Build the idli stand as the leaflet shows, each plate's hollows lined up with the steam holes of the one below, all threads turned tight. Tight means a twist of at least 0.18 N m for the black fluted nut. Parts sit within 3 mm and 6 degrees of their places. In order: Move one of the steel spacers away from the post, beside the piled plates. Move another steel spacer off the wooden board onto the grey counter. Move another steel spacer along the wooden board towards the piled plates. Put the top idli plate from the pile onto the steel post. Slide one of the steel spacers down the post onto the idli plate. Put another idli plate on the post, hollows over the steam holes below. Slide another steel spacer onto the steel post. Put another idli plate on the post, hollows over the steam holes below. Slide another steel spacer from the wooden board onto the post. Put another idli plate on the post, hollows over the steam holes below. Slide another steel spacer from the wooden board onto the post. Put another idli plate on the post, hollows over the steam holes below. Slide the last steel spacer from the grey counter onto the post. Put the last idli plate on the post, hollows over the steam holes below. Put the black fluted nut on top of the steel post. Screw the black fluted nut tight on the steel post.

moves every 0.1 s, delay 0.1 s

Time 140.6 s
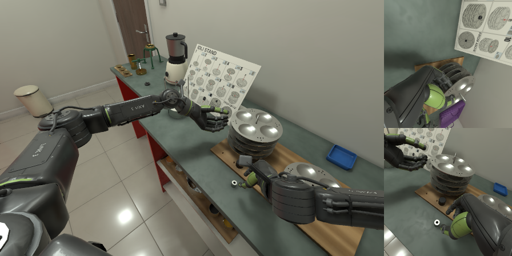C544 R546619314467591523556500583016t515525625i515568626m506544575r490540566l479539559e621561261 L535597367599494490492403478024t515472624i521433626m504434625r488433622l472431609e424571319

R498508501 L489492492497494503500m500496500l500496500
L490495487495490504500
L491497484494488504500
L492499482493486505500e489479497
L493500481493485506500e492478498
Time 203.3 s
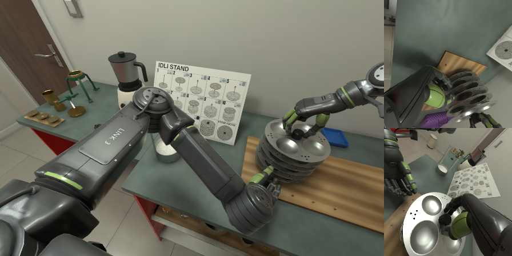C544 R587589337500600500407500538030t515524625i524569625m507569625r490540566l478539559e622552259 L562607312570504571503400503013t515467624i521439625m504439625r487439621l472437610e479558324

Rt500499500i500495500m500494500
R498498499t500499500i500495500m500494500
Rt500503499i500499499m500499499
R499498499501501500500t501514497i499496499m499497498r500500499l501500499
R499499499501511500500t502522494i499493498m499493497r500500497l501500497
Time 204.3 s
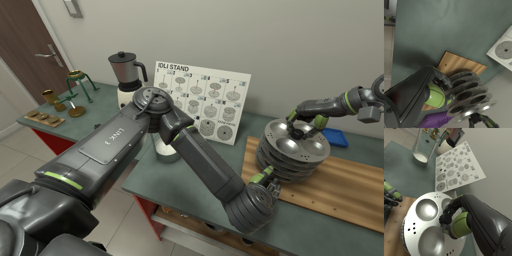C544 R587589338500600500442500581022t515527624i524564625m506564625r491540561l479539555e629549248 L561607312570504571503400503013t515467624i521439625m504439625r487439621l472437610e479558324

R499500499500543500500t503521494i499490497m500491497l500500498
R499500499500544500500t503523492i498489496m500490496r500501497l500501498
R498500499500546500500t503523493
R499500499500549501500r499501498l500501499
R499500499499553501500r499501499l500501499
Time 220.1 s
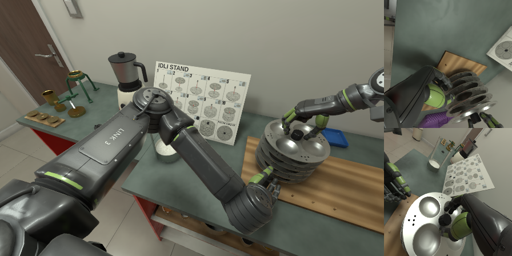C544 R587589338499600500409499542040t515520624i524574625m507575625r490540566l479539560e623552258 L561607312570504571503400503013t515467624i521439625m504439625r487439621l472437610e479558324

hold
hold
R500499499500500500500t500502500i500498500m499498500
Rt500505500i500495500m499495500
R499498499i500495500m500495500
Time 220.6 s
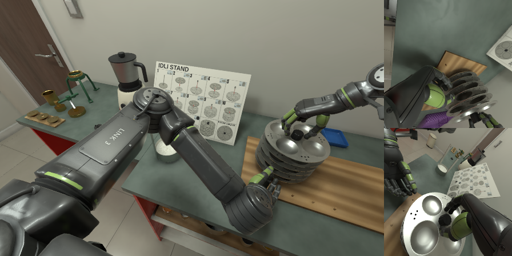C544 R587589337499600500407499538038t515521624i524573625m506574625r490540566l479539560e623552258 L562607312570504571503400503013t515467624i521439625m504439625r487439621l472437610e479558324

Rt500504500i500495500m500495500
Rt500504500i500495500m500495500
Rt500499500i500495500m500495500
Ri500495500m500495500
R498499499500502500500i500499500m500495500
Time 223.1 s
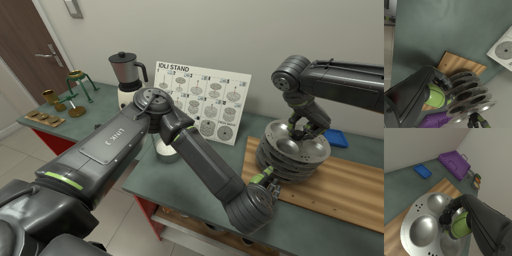C544 R588590337501600500598499480022t514527624i524563625m505563625r490543556l478542551e599528276 L562607312570504571503400503013t515467624i521439625m504439625r487439621l472437610e480558324

Rt500496500i500504500m500503500
Rt501493500i500509500m500509500r500499502l500499501
Ri499509500m500509500l500499504
Rt501497500i499505500r500499506l500499503
Rm501502500r500499504l501499505
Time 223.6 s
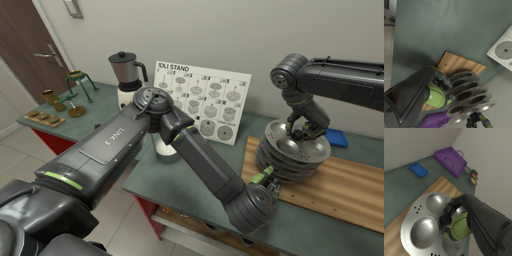C544 R588589337500600500597500475038t514520624i524572625m506572625r490541558l478541552e598528276 L562607312570504571503400503013t515467624i521439625m504439625r487439621l472437610e480558324

R499498499500493500500
R499498499500479500500r500500502l500500503
R500498499500465500500r500500502l500500502e519491483
R500499499500454500500r500500502
R500499499500448500500r500500502
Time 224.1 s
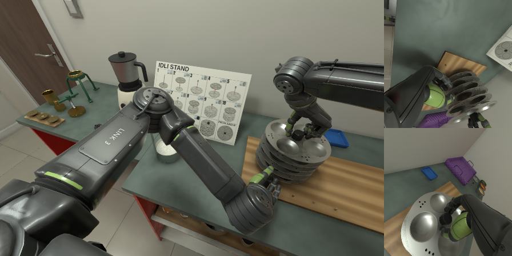C544 R588589337500600500599500513040t515519624i524574625m507574625r490540563l478540558e606525269 L562607312570504571503400503013t515467624i521439625m504439625r487439621l472437610e480558324

R499499499500446500500r500500502l501500501e534501466
R499498500500445500500
R498498499500445500500
R498499499501448501500e527515468
R499499500501453501500
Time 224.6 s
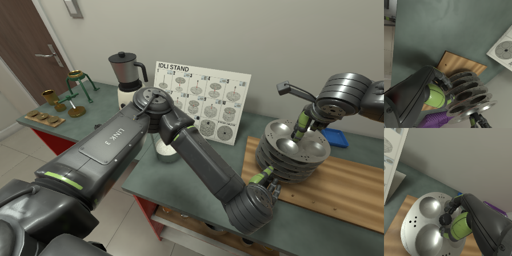C544 R588589337501600500550500587040t515519624i524574625m507574625r490540566l479540559e620528254 L562607312570504571503400503013t515467624i521439625m504439625r487439621l472437610e480558324

R499498500501457500500
R499499500500459500500
R499499500500460500500
R499499500500461500500e504527505
R499499500500459500500e501536511
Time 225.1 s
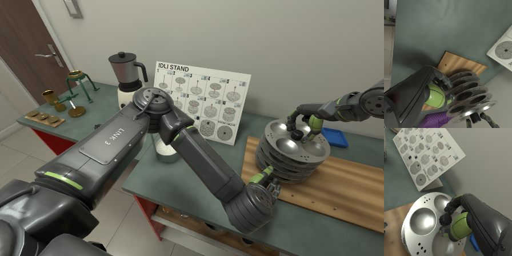C544 R587589337500600500471500596040t515519624i524574625m507574625r490540566l479540559e628536246 L562607312570504571503400503013t515467624i521439625m504439625r487439621l472437610e479558324

R499499499500457500500e495540520
R499499499501457500500
R498500499501460500500
R498499499501471500500
R498499499500487499500
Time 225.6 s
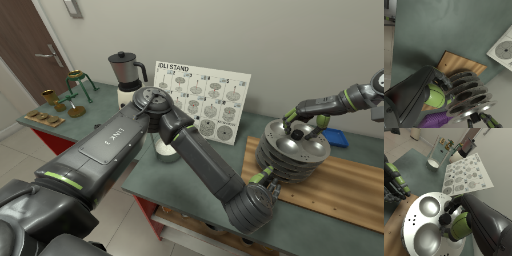C544 R587589337499600500410499544040t515519624i524574625m507574625r490540566l479540559e623552258 L561607312570504571503400503013t515467624i521439625m504439625r487439621l472437610e479558324

R499498499500497499500
hold
hold
Rt500503500i500499500m500499500
R498498500t501510499i500496500m500496499r500501499l500500499
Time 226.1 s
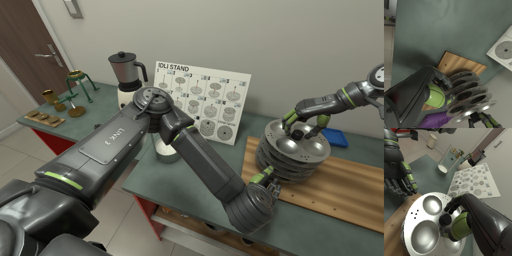C544 R587589337499600500407499538040t515519624i524574625m507574625r490540566l479540559e623552258 L562607312570504571503400503013t515467624i521439625m504439625r487439621l472437610e479558324

Rt500504500i500496500m500496500r500500501l500499500
Rt500503500i500496500m500496500r500500501
R499498499t500497500i500496500m500496500l500500501
Rt500498500i500496500m500496500
Ri500496500m500496500
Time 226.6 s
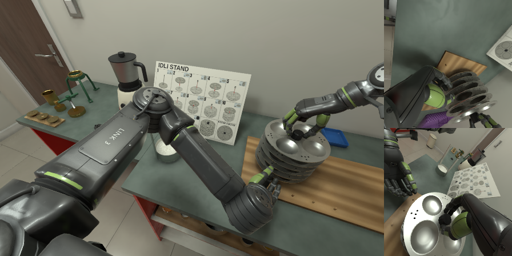C544 R587589337499600500407500538030t515524624i524568625m506569625r490540566l479539559e623552258 L562607312570504571503400503013t515467624i521439625m504439625r487439621l472437610e479558324

Ri500496500m500496500
Ri500496500m500496500
Ri500501500m500496500
Rt500505499i499498499m500499499
Rt501516497i499492498m499495498r500500498l500500498
Rt502525493i498487496m499490495r500500497l501500497
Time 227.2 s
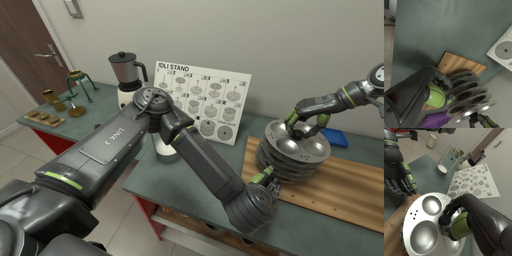C544 R587589337499600500407500538025t515524624i523565625m506564625r490540566l479539560e623552258 L562607312570504571503400503013t515467624i521439625m504439625r487439621l472437610e480558324

R499499499500502500500t503527491i498485495m499487494r500500497
R498501499500515500500t503524492m500487495r500500497l501501497
R499503500500529499500t502518495i498488497m500490497r500500497
R499505499500538499500t502520495r500500497l500500498
R499507499500542500500t503523493i498487496m499489496r500500497l500500498
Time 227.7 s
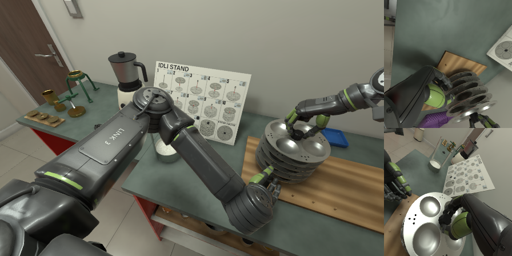C544 R587589338500600500418500557022t515526624i524563625m506562624r490540562l479540555e626551254 L562607312570504571503400503013t515467624i521439625m504439625r487439621l472437610e480558324

R499508499500543500500t503526491i498485495m499487495l500500498
R499508499500543500500t504528490m500487494r500501497l500501498
R499507499499543500500l500501498
R499507499499544500500
R499507498499546500500
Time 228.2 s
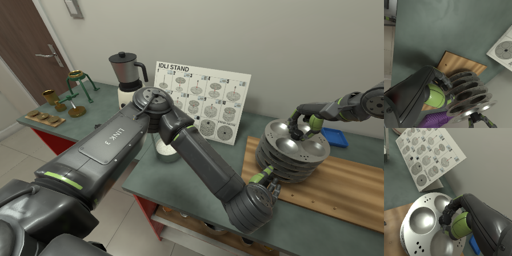C544 R588589338500600501482499598021t513526624i525562625m506562624r490541558l478541552e629546247 L562607313570504571503400503013t515467624i521439625m504439625r487439621l472437610e480558325

R499507498499549500500t506528491r500501499l500501499
R499507498499552500500
R498507498499554500500
R498507498498556500500t507527491r499502499e469495540
R498507498498556500500e464493540
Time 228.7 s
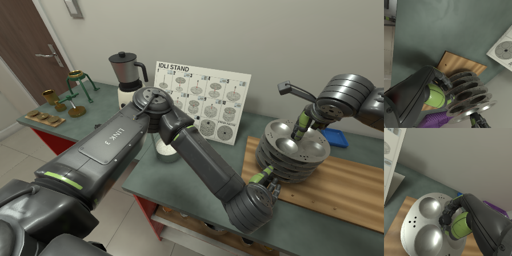C544 R588589338500600502567499574021t512526624i525562625m507563624r490541556l478542551e621543260 L562607313570504571503400503013t515467624i521439625m504439625r487439621l472437610e480558325

R497508498498556499500t508528491e460484536
R497507498498552499500e458478531
R497507498498544500500t506527491m499487495e462480524
R497507498499531500500e474490515
Re487499509
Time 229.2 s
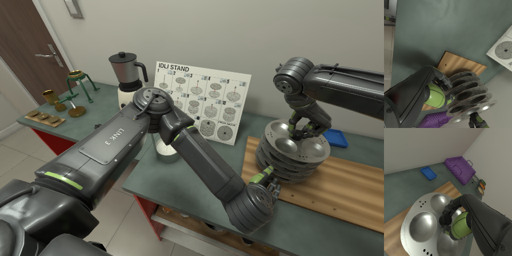C544 R588590338501600500598500482021t509527623i525562625m507564624r490543556l478542551e600532277 L562607313570504571503400503013t515467624i521439625m504439625r487439621l472437610e480558324

R497506498499504500500
Rt512526491m499485494
hold
R498504499499500501500t506514497i498493498m499492497
R499500499t499500500i500499500m499500500e497497501
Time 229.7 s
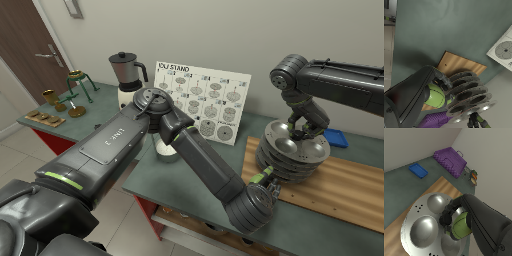C544 R588590337501600501597499475020t508528623i525561625m507564625r490543556l478542551e599532277 L562607312570504571503400503013t515467624i521439625m504439625r487439621l472437610e480558324

R499499499t500498500i500502500m500502500e497495500
R499499499t501496500i500504500m500504500
Rt503492500i501512500m500509500r500499502l500499501
Rt506492501i499512500m500509500r501497503l501498505
Rt506496501i499507500m500505500r500498506l500499503
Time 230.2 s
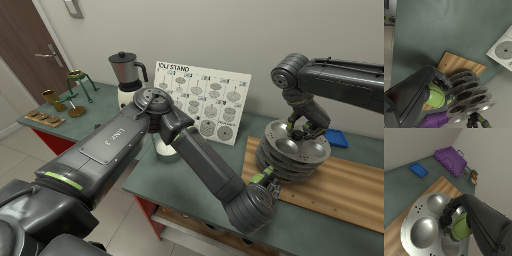C544 R588590337500600500597500475039t510519623i526572625m507573625r490541558l478541553e598530277 L562607312570504571503400503013t515467624i521439625m504439625r487439621l472437610e480558324

Rt504500501i498502500r500499504l501499505
R499499499500498500500t502502500l501499504
R498499500500485500500t502501500r500500502e503489493
R498498500500470500500r500500502l500499502
R498498498500458500500r500500502
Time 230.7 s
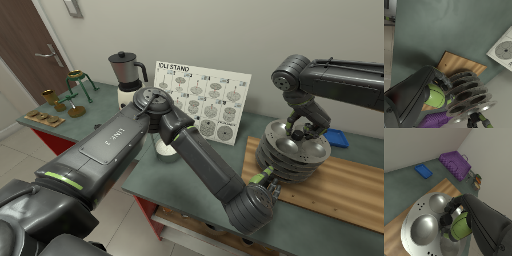C544 R588589337500600499600500498040t515519624i524574625m507574625r490540563l479539558e601526273 L562607312570504571503400503013t515467624i521439625m504439625r487439621l472437610e480558324

R499499498501450500500r500500502l500500501
R499499498501446500500r500500502
R498499499500445500500r500500502e535504464
R498498499500445501500
R498498499500446501500
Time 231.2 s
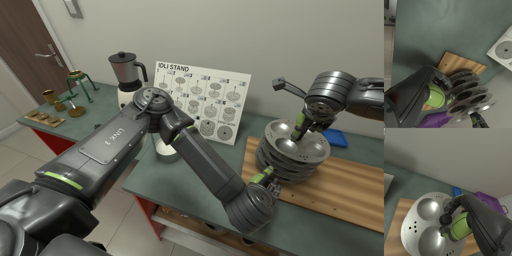C544 R587589337500600500565500576040t515519624i524574625m507574625r490540566l478539559e615526260 L562607312570504571503400503013t515467624i521439625m504439625r487439621l472437610e479558324

R499499498501451500500e523515471
R500499499501455500500
R500499500501458501500
R500499500501460501500
R500499500500461500500
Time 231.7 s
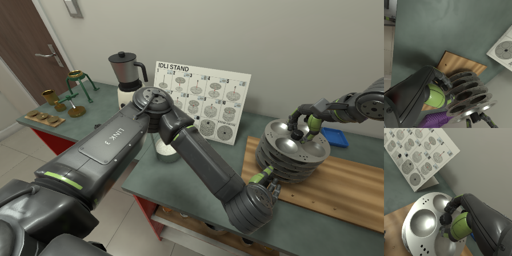C544 R587589337499600500476500597040t515519624i524574625m507574625r490540566l478539559e628536245 L562607312570504571503400503013t515467624i521439625m504439625r487439621l472437610e479558324

R500499499500460500500e502532510
R499499499501458500500e499541515
R500500499501457500500e492536523
R500500499500459500500
R499499499501466500500
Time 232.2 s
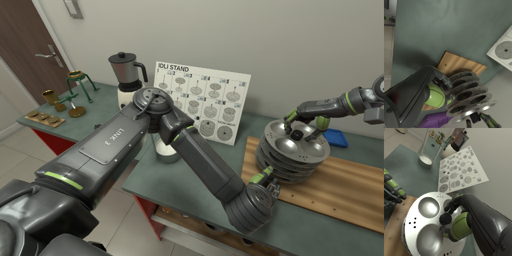C544 R588590337498600499416499554040t515519624i524574625m507574625r490540566l478539559e625552254 L561608312570504571503400503013t515467624i521439625m504439625r487439621l472437610e479558324

R498498499501480499500
R498498499500493499500
hold
hold
R498499500t500501500i500499500m500499500
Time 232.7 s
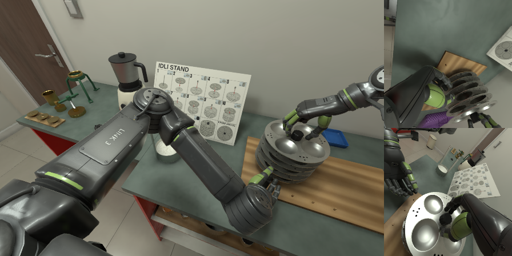C544 R588590337499600500407499538040t515519624i524574625m507574625r490540566l478539559e623553258 L562608312570504571503400503013t515467624i521439625m504439625r487439621l472437610e480558324

R496499502501500499500t500506500i500497500m500497500r500500499
Rt500504500i500496500m500496500r500500501
Rt500504500i500495500m500496500r500500501
Rt500503500i500495500m500496500
Ri500495500m500496500
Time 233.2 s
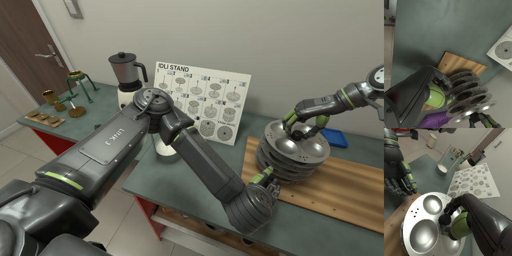C544 R587590337500600501407499538030t515524624i524569625m507569625r490540567l478539559e623553258 L562608312570504571503400503013t515467624i521439625m504439625r487439621l472437610e479558324

Rt500498500i500495500m500496500r500500499
Ri500495500m500496500
Ri500499500m500496500
Ri500501499m500496500
Rm500496500
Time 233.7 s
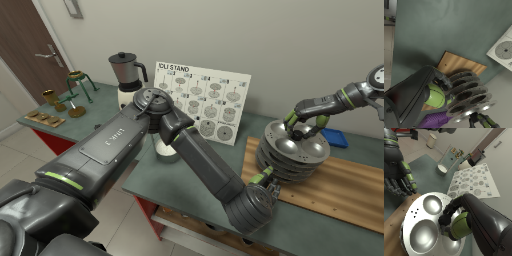C544 R587590337499600501407499538027t515522624i524565626m507564625r490540566l478539559e623553258 L562608312570504571503400503013t515467624i521439625m504439625r487439621l472437610e480558324

Rt500507499i499496499m500498499
Rt501518496i499490498m499493497r500500498l501500498
Rt502525493i498486497m499489495r500500497
Rt502519495i499489497m499491496r500500497l501500497
R499499499500503500500t502519495i498489497m500490496r500500497
